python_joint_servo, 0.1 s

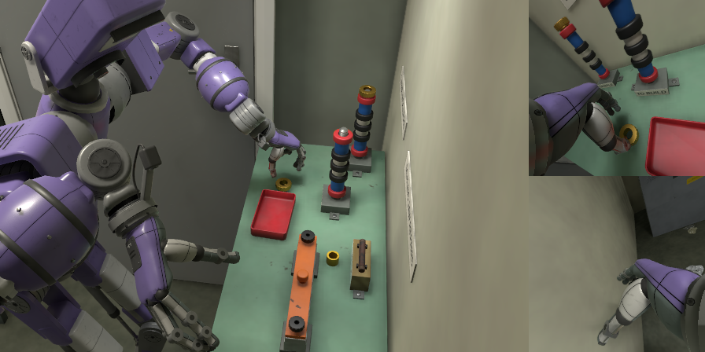R joints 42 94 14 144 63 -106 162, 397 -376 1258, 85 7 -52, -7 -97 -25, 96, tips 15 -12 123, 21 106 124, 4 106 125, -13 107 122. L joints 41 79 -55 119 22 -65 96, 401 384 849, 1 -1 -100, -81 -59 0, 58, tips 15 -10 125, 24 -83 126, 6 -83 125, -10 -40 66. Torso joints 472. Base. Camera 519 -823 1852, -11 75 -65, 99 15 0
right.servo_j([0.731, 1.638, 0.241, 2.509, 1.107, -1.843, 2.828])
right.gripper.move(0.096)
right.move_thumb(0.015, -0.012, 0.123)
right.move_index(0.021, 0.106, 0.124)
right.move_middle(0.004, 0.106, 0.125)
right.move_ring(-0.013, 0.107, 0.122)
left.servo_j([0.724, 1.371, -0.954, 2.084, 0.383, -1.129, 1.674])
left.gripper.move(0.058)
left.move_thumb(0.015, -0.010, 0.125)
left.move_index(0.024, -0.083, 0.126)
left.move_middle(0.006, -0.083, 0.125)
left.move_ring(-0.010, -0.040, 0.066)
torso.move(0.472)
base.move(0.000, 0.000, 0.000)

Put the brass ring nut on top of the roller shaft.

right.servo_j([0.731, 1.637, 0.241, 2.509, 1.107, -1.843, 2.828])
left.servo_j([0.700, 1.343, -0.968, 2.059, 0.340, -1.130, 1.690])
left.move_thumb(0.015, -0.010, 0.124)
left.move_ring(-0.010, -0.039, 0.066)
